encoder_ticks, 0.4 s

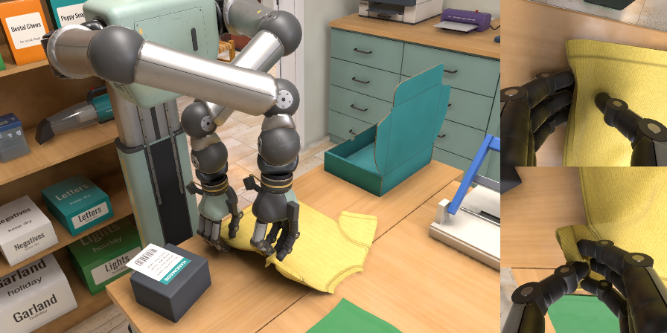R joints 104 9 -122 71 -73 18 60, 621 -126 95, 1 -14 -99, 0 99 -14, 0, tips 0 -4 141, 23 2 144, 0 13 147, -23 2 144. L joints 95 -15 -115 79 -69 10 100, 449 -122 19, 0 6 -100, -11 99 6, 23, tips 0 21 145, 23 -19 146, 0 -20 146, -23 -20 146. Torso joints 790. Base. Camera 1128 -559 706, -67 52 -52, 65 76 -7
3231,2152,662,2855,1213,2254,2733,0,0,-4,141,23,2,144,0,13,147,-23,2,144,3129,1881,742,2941,1268,2157,3189,23,0,21,145,23,-19,146,0,-20,146,-23,-20,146,790,0,0,2048

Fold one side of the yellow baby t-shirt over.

3231,2152,661,2855,1213,2254,2733,0,0,3,138,23,2,143,0,1,143,-23,2,143,3123,1921,752,2982,1307,2130,3172,0,0,0,137,23,-8,143,0,-9,144,-23,-9,143,790,0,0,2048
